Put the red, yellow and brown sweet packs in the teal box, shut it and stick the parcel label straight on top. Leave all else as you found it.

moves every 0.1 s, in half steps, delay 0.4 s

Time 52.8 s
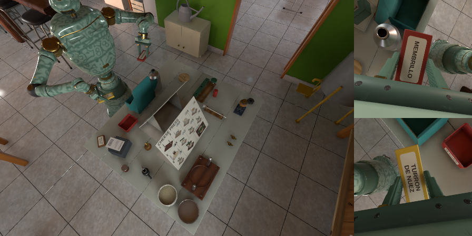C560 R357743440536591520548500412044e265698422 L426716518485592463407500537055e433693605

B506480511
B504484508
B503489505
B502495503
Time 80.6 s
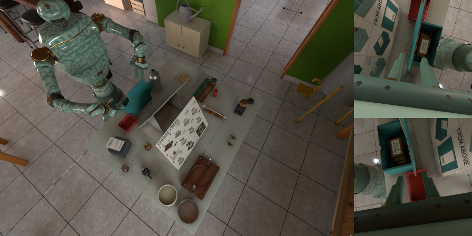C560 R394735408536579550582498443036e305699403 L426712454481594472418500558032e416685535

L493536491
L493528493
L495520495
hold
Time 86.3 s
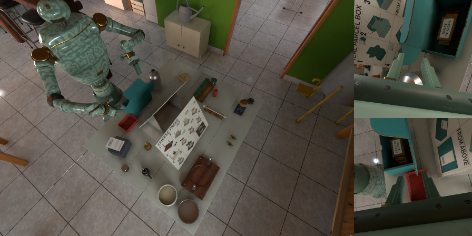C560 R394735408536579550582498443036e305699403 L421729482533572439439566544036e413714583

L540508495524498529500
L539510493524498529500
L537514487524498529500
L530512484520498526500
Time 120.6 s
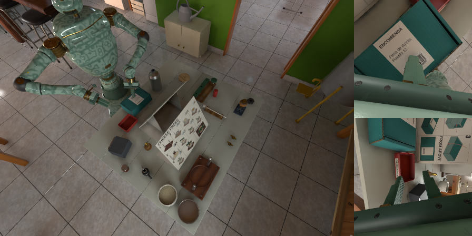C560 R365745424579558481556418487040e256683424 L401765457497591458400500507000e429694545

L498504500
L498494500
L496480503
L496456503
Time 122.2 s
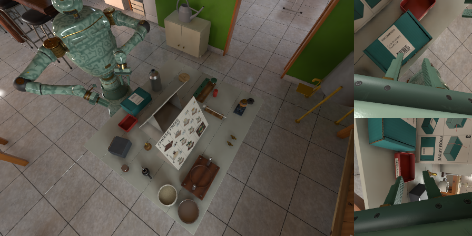C560 R365745424579558481556418487040e256683424 L393735463497591458400500507040e433675548

hold
hold
hold
hold
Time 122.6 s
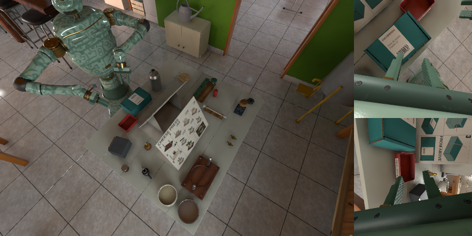C560 R365745424579558481556418487040e256683424 L393734463497591458400500507040e433673548

hold
hold
hold
hold
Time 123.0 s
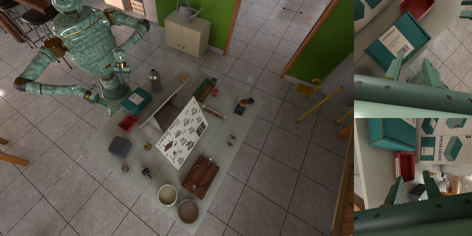C560 R365745424579558481556418487040e256683424 L393734463497591458400500507040e433674548

hold
hold
hold
hold
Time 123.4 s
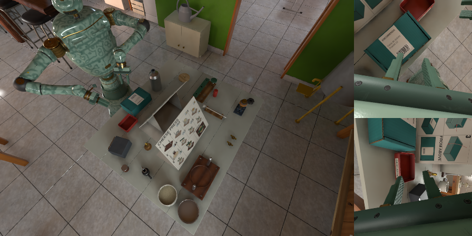C560 R365745424579558481556418487040e256683424 L393734463497591458400500507040e433674548

done
